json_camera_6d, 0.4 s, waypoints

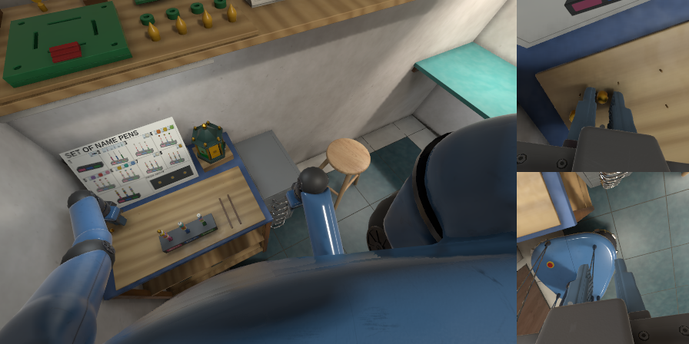R 134 116 773, -4 42 91, 94 -30 18, 28. L -576 206 914, 0 50 87, 100 5 -4, 19. Base. Camera 927, 0 -50 -87
{"right": {"position": [0.134, 0.116, 0.773], "rotation": [-0.350, -0.856, 0.380, 0.936, -0.305, 0.176], "gripper": 0.028}, "left": {"position": [-0.576, 0.206, 0.914], "rotation": [0.066, -0.866, 0.495, 0.998, 0.055, -0.036], "gripper": 0.019}, "base": [0.000, 0.000, 0.000]}

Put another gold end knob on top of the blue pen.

{"right": {"position": [0.134, 0.116, 0.774], "rotation": [-0.350, -0.856, 0.380, 0.936, -0.305, 0.176], "gripper": 0.028}, "left": {"position": [-0.577, 0.211, 0.922], "rotation": [0.066, -0.867, 0.495, 0.998, 0.058, -0.031], "gripper": 0.012}, "base": [0.000, 0.000, 0.000]}
